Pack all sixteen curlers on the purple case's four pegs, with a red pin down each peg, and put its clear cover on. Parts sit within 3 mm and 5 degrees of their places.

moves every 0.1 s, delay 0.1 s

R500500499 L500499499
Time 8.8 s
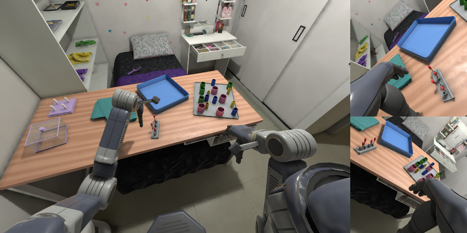C549 R557621311500600500482500598096t515488623i521606624m504606625r487607622l472604602e574632243 L459631359500600500517500402096t515512623i521394624m504394625r487393622l472396602e441622272 E490549

hold
Li501500500r500511501l500502501
R499499498 Li502500500m501500500r500542494l502524507
Lm502500500r502564467l506554496
Li502500500r503553448l507562468
Lr502525453l504539454
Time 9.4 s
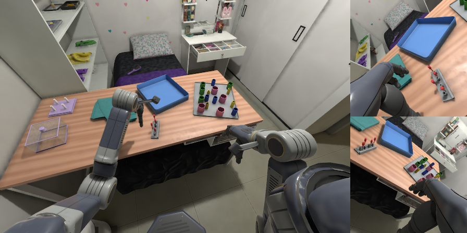C549 R557621311500600500482500598096t515488623i521606624m504606625r487607622l472604602e574632243 L459631359500600500517500402096t515512623i523395624m505394625r488435615l474421609e441622272 E490549

R500500499 Lr501504475l502513462
Ll500499484
Lr500499497l501500495
Lr500500498 B503503496
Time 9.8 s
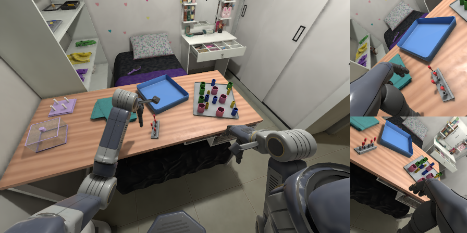C549 R557621311500600500482500598096t515488623i521606624m504606625r487607622l472604602e574632243 L459631359500600500517500402096t515512623i524395624m506394625r490460568l478461562e441622272 E490549

Ll500500498 B512511487
B524522476
L495502502l500500499 B534531467
B540535461
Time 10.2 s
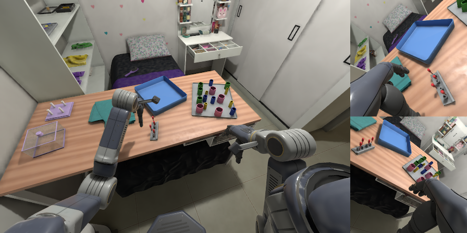C549 R556621312499600501482499598096t515488623i521606624m504606625r487607622l472604602e571632246 L458630360499600500517500402096t515512623i524395624m506394625r490460566l478461560e438622274 E490549

B541536460
B537532464
B529525472
B517515482
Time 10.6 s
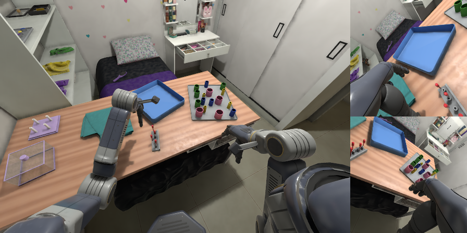C550 R558621311501600500482500598096t515488623i521606624m504606625r487607622l472604602e576632242 L460631359501600499518499402096t515512623i524395624m506394625r490460566l478461560e443622271 E490549

B507507492
B506509491
B514520482
B524533470
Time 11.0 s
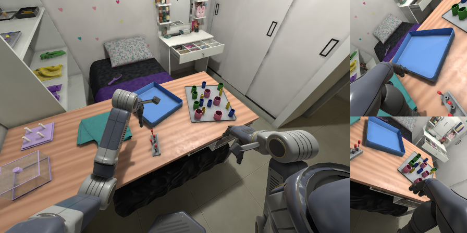C549 R557620310500600501483499598096t515488623i521606624m504606625r487607622l472604602e573632243 L459630359500600500517500402096t515512623i524395624m506394625r490460566l478461560e440622271 E490549

B531541463
B533545460
B531542462
B526535468
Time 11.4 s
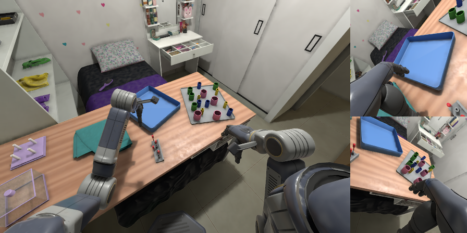C549 R556621311500600500482500598096t515488623i521606624m504606625r487607622l472604602e574632244 L458631359500600500518500402096t515512623i524395624m506394625r490460566l478461560e441622271 E490549

B518524477
B508511489
hold
hold
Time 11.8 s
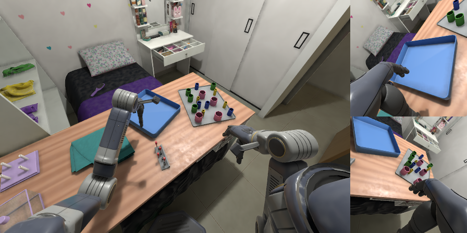C550 R558620310500600500483500598096t515488623i521606624m504606625r487607622l472604602e575632242 L460631359500600500517499402096t515512623i524395624m506394625r490460566l478461560e443622270 E490549

hold
hold
hold
hold
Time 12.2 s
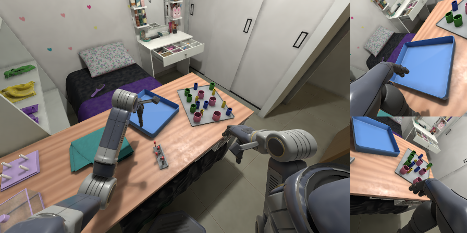C549 R557621311500600500482500598096t515488623i521606624m504606625r487607622l472604602e573632244 L459631359500600500517500402096t515512623i524395624m506394625r490460566l478461560e440622272 E490549

hold
hold
hold
hold
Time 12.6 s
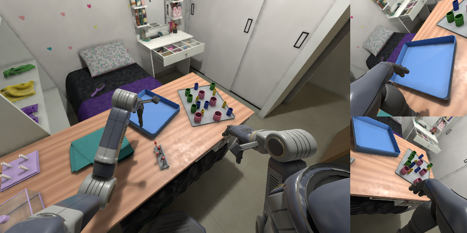C549 R557621311500600500482500598096t515488623i521606624m504606625r487607622l472604602e574632243 L459631359500600500517500402096t515512623i524395624m506394625r490460566l478461560e441622271 E490549

R499503499e501503501 L499503499e500503501
R499511499e501511501 L499511500e500510501
R499519499e499519500 L499519499e500518500
R500524499e492523497 L500523499e500522499
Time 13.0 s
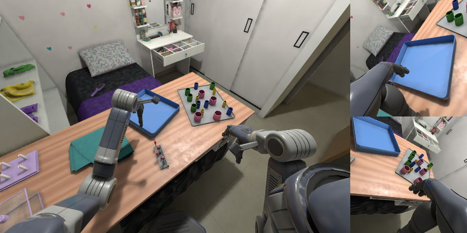C549 R557621311500600500482500598096t515488623i521606624m504606625r487607622l472604602e573632243 L459631359500600500517500402096t515512623i524395624m506394625r490460566l478461560e441622272 E490549

R500525499e487524496 L500524499e500522498
R500523498e490523498 L500523498e500521499
R500521498e499521500 L499521498e500521500
R499518499e510519502 L499517499e500520502
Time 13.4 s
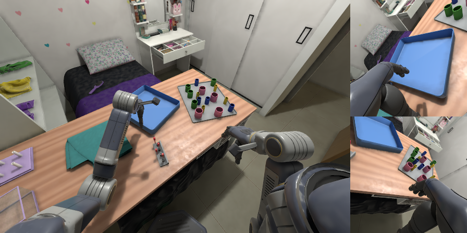C549 R557622311500600500483500598096t515488623i521606624m504606625r487607622l472604602e569634242 L459633359500600500517500402096t515512623i524395624m506394625r490460566l478461560e441622271 E490549

R500511499e521513506 L500511499e500516504
Re515506505
hold
hold
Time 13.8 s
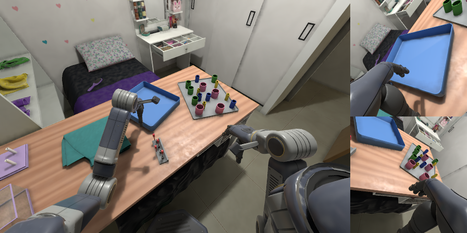C549 R557620311500600500482500598096t515488623i521606624m504606625r487607622l472604602e574632243 L459631359500600500517500402096t515512623i524395624m506394625r490460566l478461560e441622272 E490549

R499500498
L499500499
E505500
E526500
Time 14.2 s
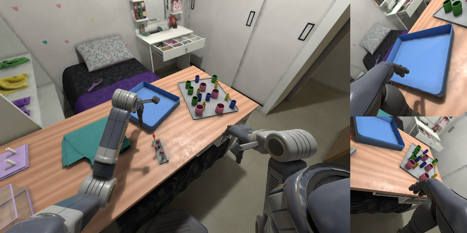C549 R557621311500600500482500598096t515488623i521606624m504606625r487607622l472604602e574632244 L459631359500600500517500402096t515512623i524395624m506394625r490460566l478461560e441622272 E490549

E558499
R499500499 E588499
E605499
E602499
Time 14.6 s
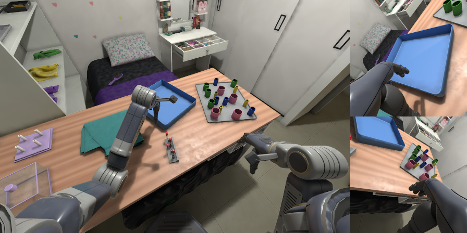C549 R573621299500600500502500600096t515488623i521606624m504606625r487607622l472604602e575632229 L486631365500600500498500400096t515512623i524395624m506394625r490460566l478461560e451622283 E501549

E579499
E547499
hold
hold
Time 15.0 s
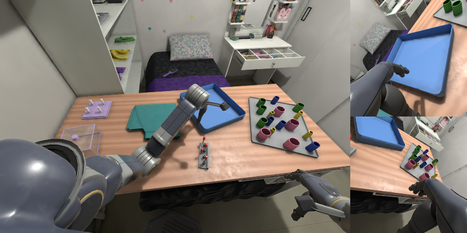C549 R594621268500600500538500592096t515488623i521606624m504606625r487607622l472604602e572633202 L537631362500600500462500408096t515512623i524395624m506394625r490460566l478461560e475622297 E523549

hold
hold
hold
hold
L493497499
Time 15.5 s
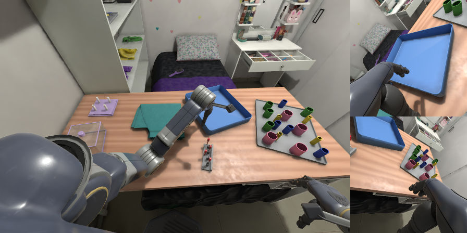C549 R595621266500600500541500591096t515488623i521606624m504606625r487607622l472604602e571633200 L541631361500600500459500409096t515512623i524395624m506394625r490460566l478461560e477622298 E524549

L485496498t500496501i500507501m500504500
L471497496500497500500t500488501i500515501m500512500
L459498494500494500500t500489501i500514501m500512500
L450499494500490500500t500487500i500511500m500512500
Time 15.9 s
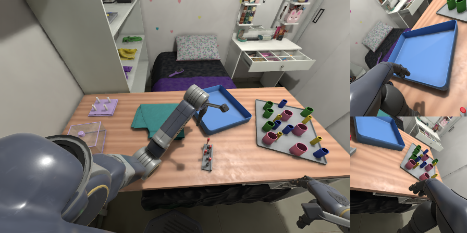C549 R595621266500600500541500591096t515488623i521606624m504606625r487607622l472604602e571633200 L532630360500600500462500407086t515505624i524406626m506401625r490460566l478461560e474624296 E524549

L445499494500487500500t500488500i500511500m500512500
L444500493500486500500t500487500i500511500m500512500
L445500493500487500500t500487500i500511500m500512500
L445500493499486501500t500488500i500505500m500512500
